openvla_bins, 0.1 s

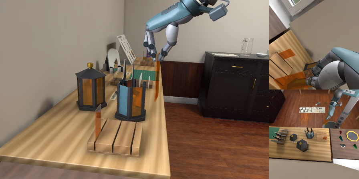R 62 -88 493, -3 77 64, -96 -19 19, 0, tips 16 40 123, 21 51 126, 5 51 125. Base. Camera 1123, 5 -94 -33

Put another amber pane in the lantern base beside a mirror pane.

128 128 128 128 128 128 0 128 128 128 128 128 128 128 128 128 130 128 128
